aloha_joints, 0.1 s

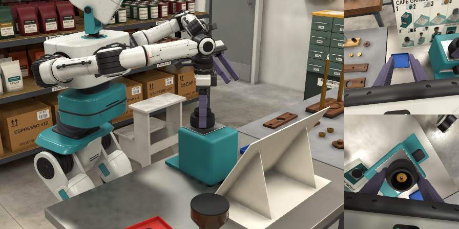R joints 104 6 -95 57 -77 95 -155, 558 -39 204, 0 0 -100, -43 90 0, 83. L joints 124 60 -109 120 73 -57 -128, 560 210 287, 72 -19 -67, -26 -97 0, 44. Torso joints 272. Base. Camera 1128 -1237 729, -47 81 -36, 87 50 -1
[2.161, 1.053, -1.903, 2.088, 1.282, -1.002, -2.230, 0.34, 1.818, 0.112, -1.653, 0.986, -1.337, 1.659, -2.711, 0.65, 0.272, 0.000, 0.000, 0.000]

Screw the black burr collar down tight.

[2.162, 1.053, -1.903, 2.089, 1.282, -1.002, -2.230, 0.34, 1.822, 0.111, -1.661, 0.986, -1.329, 1.655, -2.511, 0.57, 0.272, 0.000, 0.000, 0.000]
